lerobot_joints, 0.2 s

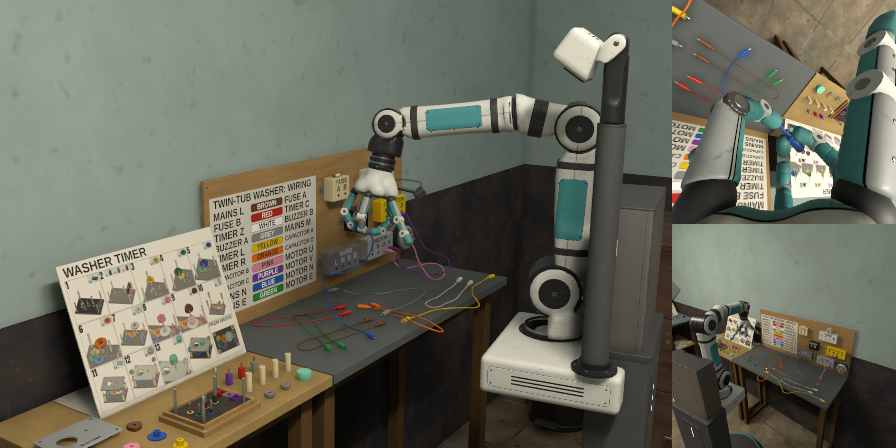R joints -11 -11 108 11 74 -48, 463 123 277, 13 20 -97, 53 81 24, 19, tips 0 -17 132, 111 -36 131, 11 14 133, -11 14 133, -111 -36 131. Torso joints 528. Base. Camera -268 1811 721, 42 -88 -22, -90 -43 0
{"j1.pos": -10.8, "j2.pos": -11.1, "j3.pos": 107.8, "j4.pos": 10.6, "j5.pos": 73.7, "j6.pos": -48.3, "grip.pos": 12, "thumb_x.pos": 0.0, "thumb_y.pos": -17.4, "thumb_z.pos": 132.4, "index_x.pos": 110.6, "index_y.pos": -35.8, "index_z.pos": 131.3, "middle_x.pos": 11.0, "middle_y.pos": 13.8, "middle_z.pos": 132.9, "ring_x.pos": -10.9, "ring_y.pos": 13.9, "ring_z.pos": 133.0, "little_x.pos": -111.4, "little_y.pos": -35.8, "little_z.pos": 130.6, "t1.pos": 528.3, "forward.pos": 0.0, "left.pos": 0.0, "turn_left.pos": 0.0}

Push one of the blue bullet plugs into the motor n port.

{"j1.pos": -9.2, "j2.pos": -11.6, "j3.pos": 103.4, "j4.pos": 10.0, "j5.pos": 73.9, "j6.pos": -36.1, "grip.pos": 3, "thumb_x.pos": 0.0, "thumb_y.pos": -17.4, "thumb_z.pos": 132.4, "index_x.pos": 114.2, "index_y.pos": -37.0, "index_z.pos": 127.6, "middle_x.pos": -2.5, "middle_y.pos": 12.8, "middle_z.pos": 126.2, "ring_x.pos": 3.0, "ring_y.pos": 12.8, "ring_z.pos": 127.0, "little_x.pos": -114.2, "little_y.pos": -36.7, "little_z.pos": 127.7, "t1.pos": 528.4, "forward.pos": 0.0, "left.pos": 0.0, "turn_left.pos": 0.0}
